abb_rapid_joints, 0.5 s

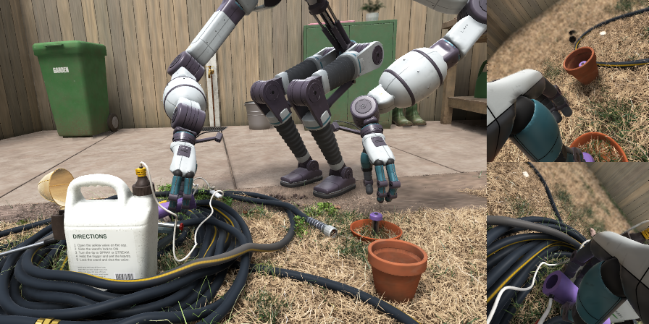R joints 88 11 -84 72 20 -38 20, 765 182 163, 20 -9 -98, 55 83 3, 27, tips 14 34 152, 35 79 154, 5 83 155. L joints -5 50 -14 118 -22 -69 120, 290 476 156, 2 4 -100, -47 -88 -4, 56, tips 21 -20 153, 30 -96 155, 6 -96 155. Torso joints 89. Camera 1159 1026 494, -57 -79 -23, -80 60 -4
T_ROB_R: MoveAbsJ [88.3,11.4,-83.7,72.4,20.4,-38.0,19.7], vmax, fine, tool0;
T_ROB_R: g_MoveTo 27.0;
T_ROB_R: Set_thumb [13.8,33.6,151.8];
T_ROB_R: Set_index [34.7,78.7,154.2];
T_ROB_R: Set_middle [5.3,83.5,154.9];
T_ROB_L: MoveAbsJ [-4.6,49.8,-13.8,117.7,-21.9,-68.6,119.9], vmax, fine, tool0;
T_ROB_L: g_MoveTo 55.7;
T_ROB_L: Set_thumb [21.5,-20.2,152.9];
T_ROB_L: Set_index [30.2,-96.2,154.6];
T_ROB_L: Set_middle [5.8,-96.5,154.6];
Set_torso [89.2];

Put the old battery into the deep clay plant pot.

T_ROB_R: MoveAbsJ [88.4,11.3,-83.6,72.4,20.6,-38.8,19.9], vmax, fine, tool0;
T_ROB_R: g_MoveTo 12.3;
T_ROB_R: Set_thumb [32.0,81.2,131.1];
T_ROB_R: Set_index [29.6,50.6,142.0];
T_ROB_R: Set_middle [6.6,64.2,147.1];
T_ROB_L: MoveAbsJ [-4.9,46.6,-16.1,116.5,-26.1,-68.3,120.9], vmax, fine, tool0;
T_ROB_L: g_MoveTo 55.9;
T_ROB_L: Set_thumb [21.6,-20.0,152.9];
T_ROB_L: Set_index [30.2,-96.3,154.6];
